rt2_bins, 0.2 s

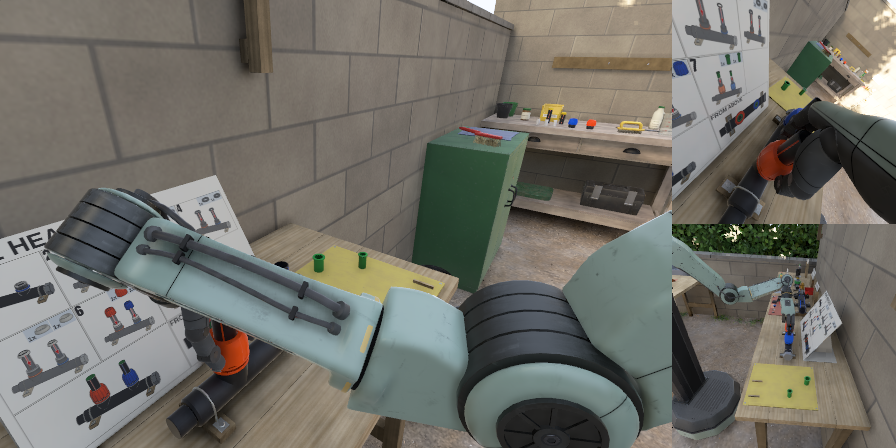R 658 192 105, 1 -1 -100, 29 -96 1, 47, tips 8 22 147, 32 89 150, 7 87 149, -13 52 67. Base. Camera 287 359 475, 63 -65 -43, -71 -70 2

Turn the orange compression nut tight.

0 128 129 129 128 128 128 184 128 124 130 128 131 129 129 130 128 128 128 128 128 128 128
